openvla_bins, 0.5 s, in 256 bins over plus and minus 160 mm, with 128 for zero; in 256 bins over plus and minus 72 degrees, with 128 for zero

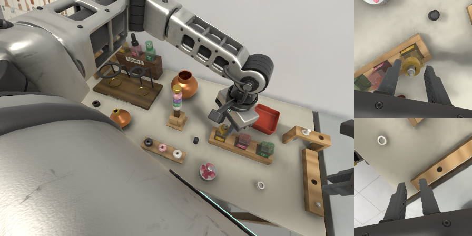R 353 151 329, 0 55 84, 74 -57 37, 22. L 155 27 467, 0 55 84, -39 -77 50, 38. Base. Head 37 57. Camera 501, 0 -54 -84

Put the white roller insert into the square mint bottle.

90 144 166 128 128 128 97 86 68 89 126 94 82 89 128 128 128 128 128
